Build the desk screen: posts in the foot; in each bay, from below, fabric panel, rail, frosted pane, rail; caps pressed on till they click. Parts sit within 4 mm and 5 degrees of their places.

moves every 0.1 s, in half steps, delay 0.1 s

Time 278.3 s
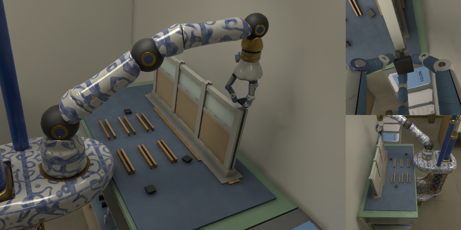C531 R564625478506600503595495468033t500474646i520512646m479511646e484586463

R500514500498500504500
R500510500
R500510500499500502500
R500512500498500504500
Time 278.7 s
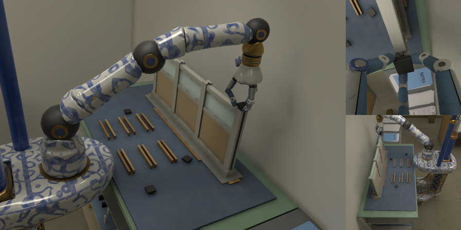C531 R565629478504600502595497468033t500474646i520511646m479511646e485588463

R500512500498500504500
R500512500
R500510500499500502500
R502508501
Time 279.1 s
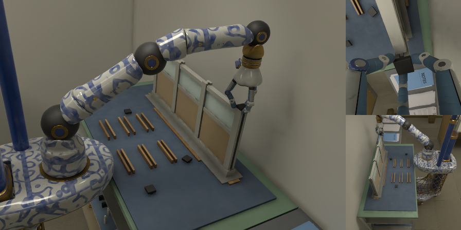C531 R564630478502600501595498468033t500474646i520511646m479511646e486589464

R504502502500500500500
R502494501501500498500
hold
R500496500501500498500
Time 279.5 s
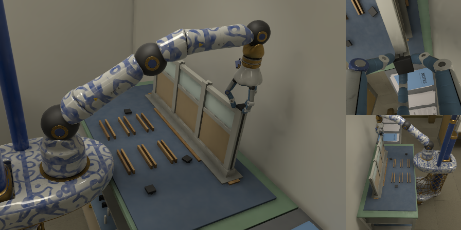C531 R564630478502600501595498468033t500474646i520511646m479512646e486590464

hold
hold
R500498500t500508497i491493496m509493496
R498500499t500503499i497498499m503498499
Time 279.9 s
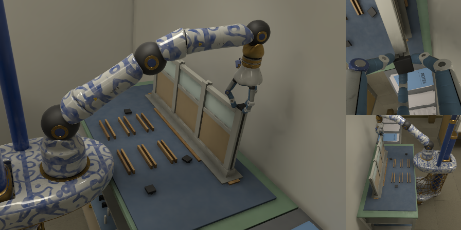C531 R565630478503600501595498468033t500474646i520511646m479512646e486589464

Rt500499500i501500500m499500500
R500500500t500499500i501501500m499501500
Rt500498500i501501500m498501500
Rt500498500i502501500m498501500
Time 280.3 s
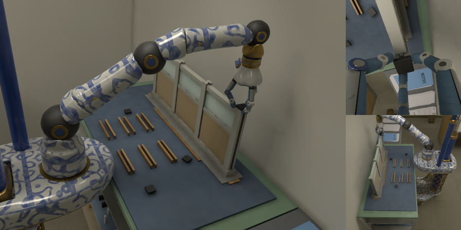C531 R564630478503600501595498468037t500472646i522512647m477513646e485589464

Rt500494500i506503500m494503500
Ri507504500
Rt500497500m496503500
R500498500m498502500
R500488500
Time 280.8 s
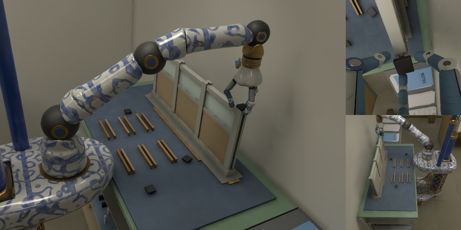C531 R564630478503600501595498468049t500466646i528516647m472515646e485589464

R496478498
R483474493
R468470487
R450472480
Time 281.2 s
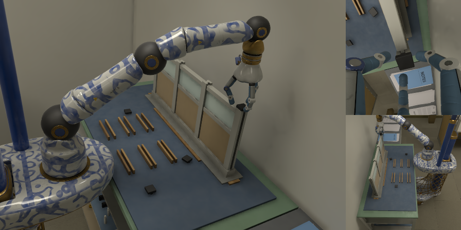C531 R563626477503600501595498468051t500467646i529516647m471517646e484588463

R435484474499498502500
R422508467
R414532465
R418554467499498502500
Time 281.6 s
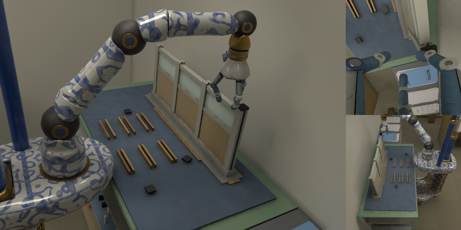C531 R549624471503600501595498469051t500467646i529516647m471517646e468572460

R423570470
R428578473500498504500
R431582472
R433586473
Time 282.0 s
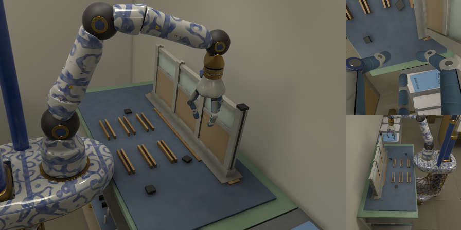C531 R534636465503600501595498470051t500467646i529516647m471517646e451562456

R433586473
R433584473499498502500
R433584473
R433586473
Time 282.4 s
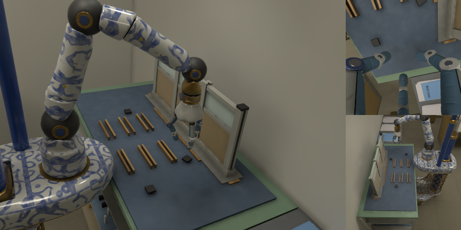C531 R517658459501600501596499471051t500467646i529516647m471517646e443560453

R435584474499500502500
R435582474499498502500
R438578476499498502500
R447564481
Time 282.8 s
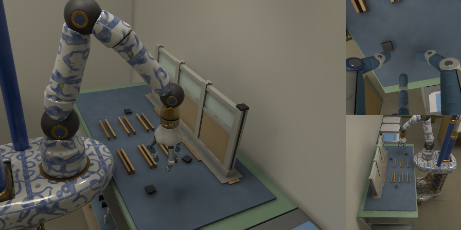C531 R502677453500600501596500472051t500467646i529516647m471517646e442559452

R458552485
R473536488
R483520493
R492508498
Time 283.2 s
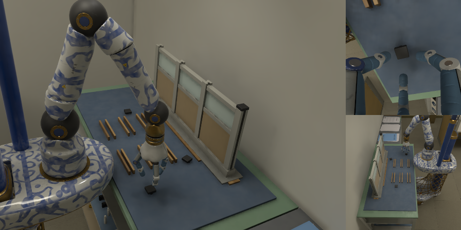C531 R493689449500600501596500472051t500467646i529516647m471517646e445560452

hold
hold
R501500498
R500506500
R500514500
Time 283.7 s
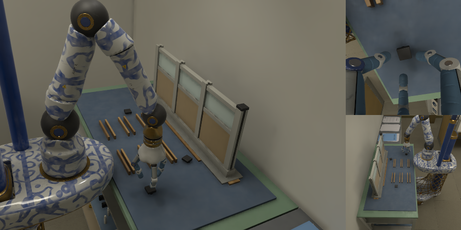C531 R491691449500600501596500472051t500467646i529516647m471517646e446560452

R500526500
R502536501500502500500
R502540501499502502500
R501538498t500502500i497499500m502499500
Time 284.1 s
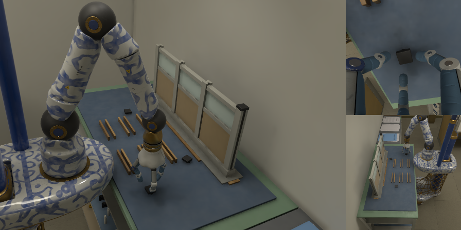C531 R491696449500600500596500472051t500467646i529516647m471517646e452563453

R501528498t500504500i495498500m504498500
R500518500
Rt500504501i495497500m504498500
Rt500504501i495497500m504497500
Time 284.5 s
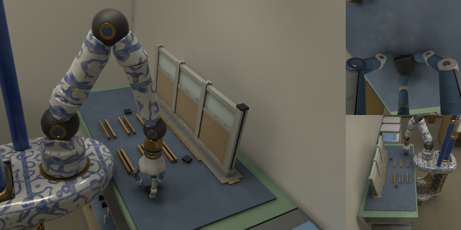C531 R492703449499600500596501471044t500470646i526515647m474515646e459566453

Rt500504500i495497500m504497500
Rt500506500i495497500m504497500
R500500500t500501500i499499500m501499500
Rt500505498i494496497m505497498
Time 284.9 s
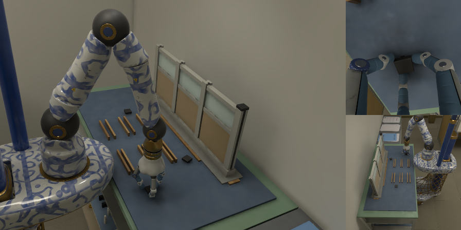C531 R492703449499600500596501471036t500473647i522513647m477513647e459566453

Rt500509496i489493494m510494495
Rt500512495i485491492m514492493
hold
Ri487492494
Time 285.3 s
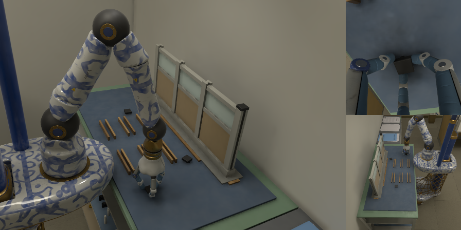C531 R492703449499600500596501471033t500474647i520512646m479512646e459566453

R500498500
R500490500
R500478500
R503460504
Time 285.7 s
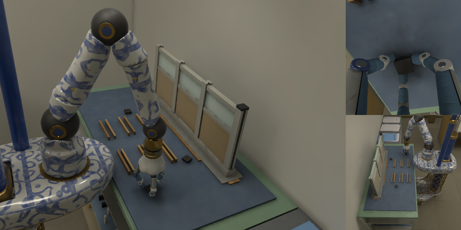C531 R492702449499600500596501471033t500474647i520512646m479512646e458565453

R508444511
R513430523
R521420534
R529418547
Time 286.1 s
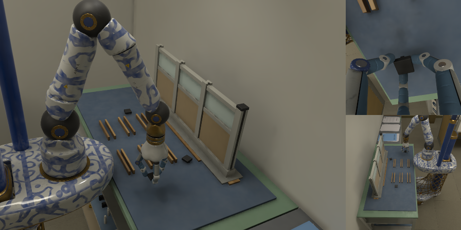C531 R494688452500600500596500471033t500474647i520512646m479512646e447561453

R536422560
R541424567
R544426571
R544428574503500499500
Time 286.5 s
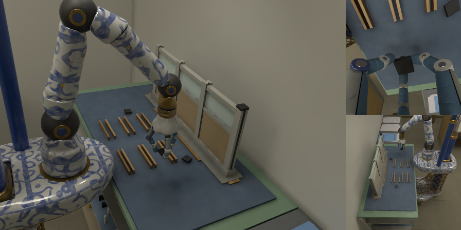C531 R502670465499600500596500471033t500474647i520512646m479512646e438559454

R544428574m512491494
R544428574
R544428574500502500500
R544428574
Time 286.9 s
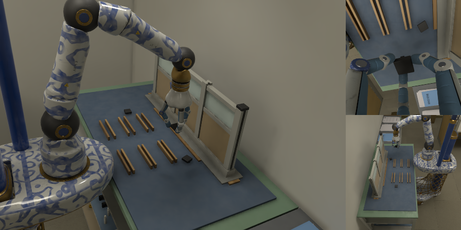C531 R512654481500600500596500471033t500474647i520512646m479512646e440559457

R544426574
R544428574e541516522
R544430574
R546434575503500499500
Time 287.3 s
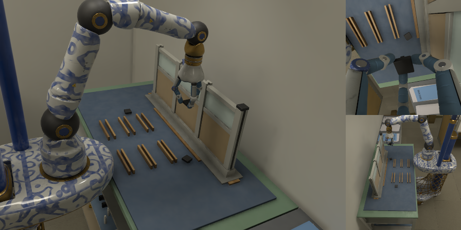C531 R520639496500600500596500470033t500474647i520512646m479512646e447562462

R546440579
R548452580501500498500
R551466579
R545482572
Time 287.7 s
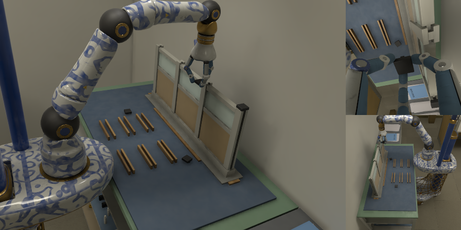C531 R532625514500600500595500470033t500474647i520512646m479512646e460570472

R536492560
R525498543
R517502527
R510502512
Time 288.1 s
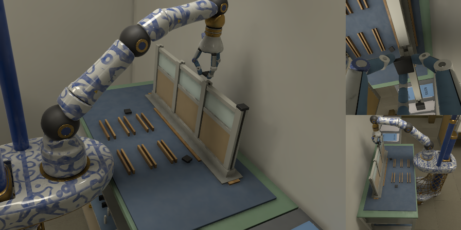C531 R538623526501600500595499470033t500474647i520512646m479512646e472583483

Ri488492495
hold
R500500500501502498500
hold
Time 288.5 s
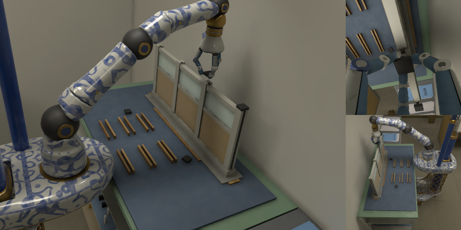C531 R539623527501600500595499470033t500474647i520512646m479512646e474586484

R500500500500500500500
hold
hold
R500510500499500502500
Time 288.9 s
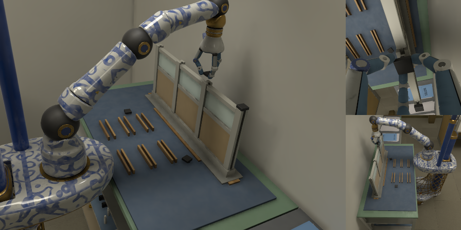C531 R539623527501600500595499470033t500474647i520512646m479512646e474586484

R501520503498500504500
R501520503
R500516500
R498512499
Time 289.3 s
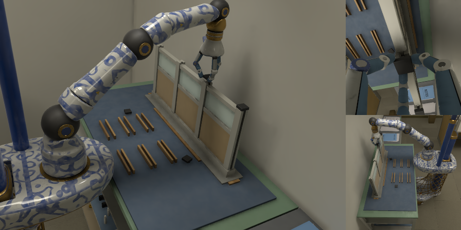C531 R539627527499600499595500470033t500474647i520512646m479512646e474586484

R500510500
R502510501
R500512500
R500514500
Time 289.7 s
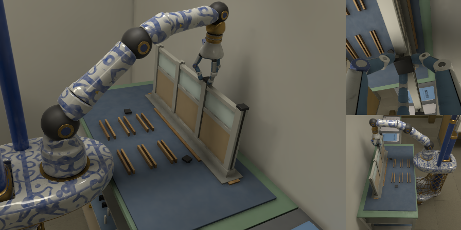C531 R539629527500600499595500470033t500474647i520512646m479512646e474585484

R500512500
hold
hold
R502502501
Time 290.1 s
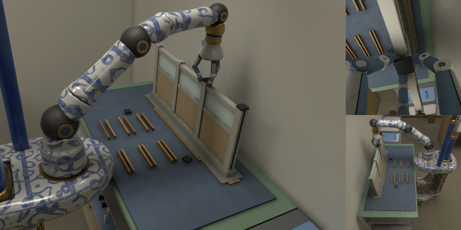C531 R539630527500600500595500470033t500475646i520512646m479512645e473584483

R502496501
R502496501
hold
hold
Rt500506498i494495498m506495498
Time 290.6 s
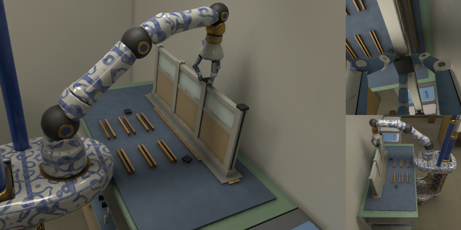C531 R539630527499600500595500470033t500474646i520512646m479512646e473585484

R500500500t500500499i499500500m501500500
Rt500499500i501500500m499500500
Rt500499500i501501500m499501500
R500502500t500498500i502501499m498501499
Rt500498500i503501500m498501500
Rt500493500i507504500m494504500
Rt500495500
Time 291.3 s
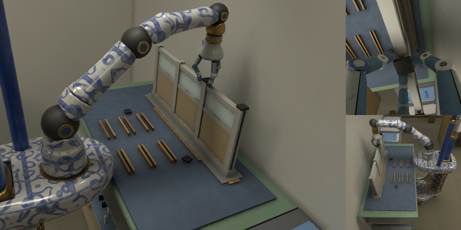C531 R539630527500600500595500470039t500471646i522513646m476514646e473585484

Ri505503500
R500496500
R500488500
R499478497500496500500
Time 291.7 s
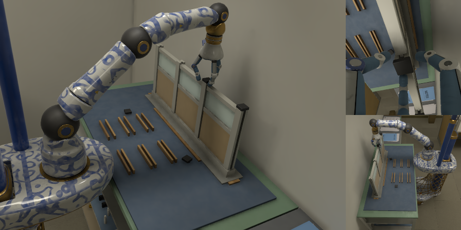C531 R539630527500600500595500470051t500466647i528517647m471517646e473585484

R499472493500490500500
R496468486500482500500
R493470480500468500500
R489474474500456500500
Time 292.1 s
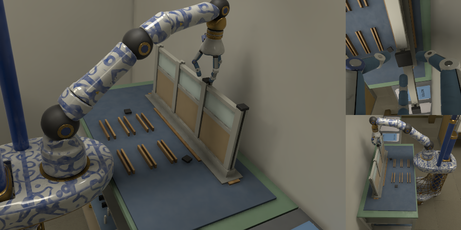C531 R539624526500600500597500477051t500466647i529517647m471517646e474585483

R486486467500448500500
R484496462499442502500
R485500460499436502500
R485502460500436500500
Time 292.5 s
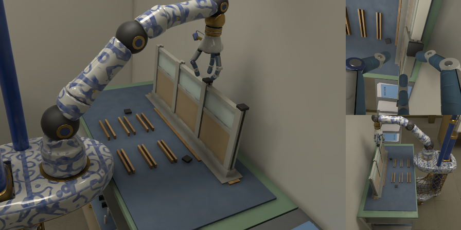C531 R536621519500600500599500516051t500466647i529517647m471517646e470578477

R485502460500436500500
R485506460500436500500
R485514460500436500500
R484520462500436500500
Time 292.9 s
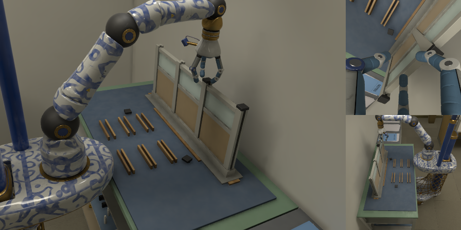C531 R533621511500600500582500557051t500466647i529517647m471517646e464571469

R484528462500438500500
R485536460497438501500
R487544461497438501500
R488554464500442500500
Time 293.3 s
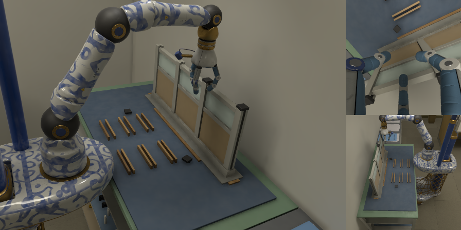C531 R529628501500600500540500592051t500466647i529517647m471517646e458567462

R488566471500452500500
R490578476500464500500
R494590486500476500500
R498600492500486500500
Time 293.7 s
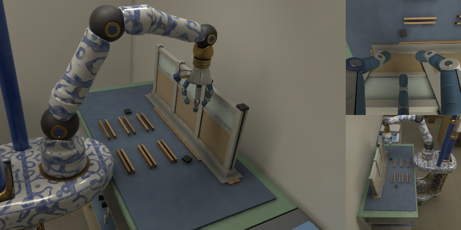C531 R527643494499600500504500600051t500466647i529517647m471517646e456565458

R499606497
R498610499
R498608499
R500602500
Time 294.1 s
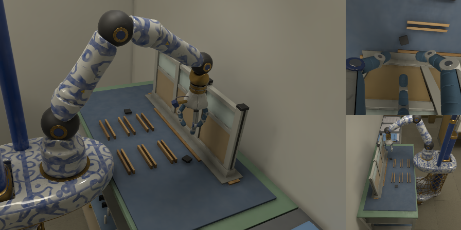C531 R526667493499600500497500600051t500466647i529517647m471517646e462568459

R500588500
R500570500
R500546500
R498528499
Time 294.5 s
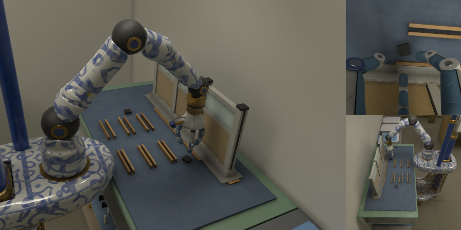C531 R526687493499600500497500600051t500466647i529517647m471517646e471574462

R500512500
hold
hold
R500500500
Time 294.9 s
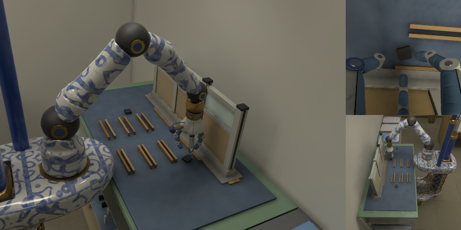C531 R526691493499600500498500600051t500466647i529517647m471517646e472576463

R500506500
R500514500
R500526500
R500534500500498500500
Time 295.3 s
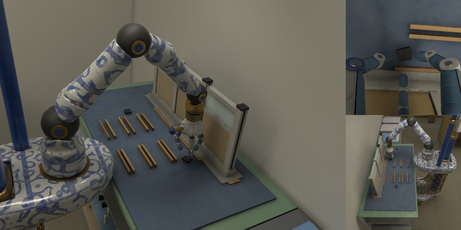C531 R526693493499600500497500600051t500466647i529517647m471517646e473576463

R502538501
R502538501t500503500i497498500m502499500
R500530500t500505500i496497500m503498500
R498518499i496497500
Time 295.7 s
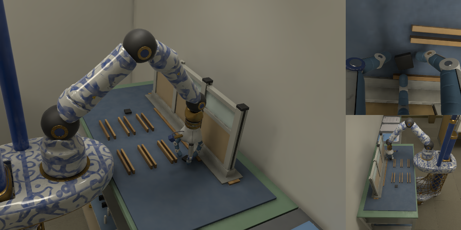C531 R527701494499600500497500600049t500468647i528516647m471517646e477580464

Rt500505500i495497500m503498500
Rt500505500i495498500m503498500
R500500500t500505500i495498500m503498500
Rt500505500i495497500m503498500
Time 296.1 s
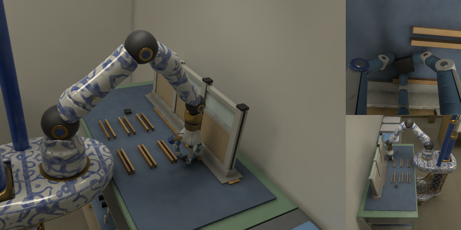C531 R526703493499600500497500600038t500474647i523513647m475515646e478581465

Rt500499500i500499500m503498501
Rm503498501
Rt500504499i495496498m503498499
Rt500509497i489493495m508496496
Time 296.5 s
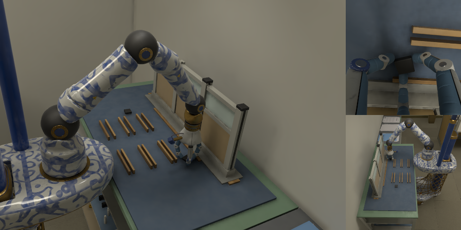C531 R526703494499600500497500600037t500473647i522513647m477513647e478581465

Rt500511497i488493495m509495496
Rt500509497m509495496
R500498500
R500490500
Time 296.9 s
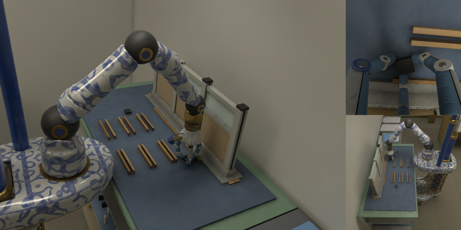C531 R526703493499600500497500600034t500476647i521512647m478513646e478581465

R500478500
R500460500
R500444500
R498424499
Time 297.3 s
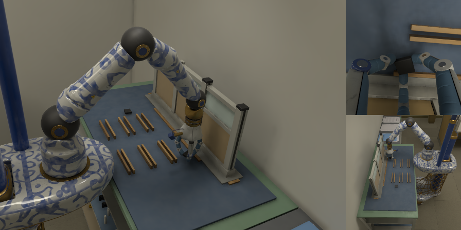C531 R526696494500600500497500600034t500476647i521512647m478513646e476579464

R500408500t500510496i488493495m509493496
R500400500t500511496i486492494m511493495
R500396500t500512495i485492493m512492494
R500394500
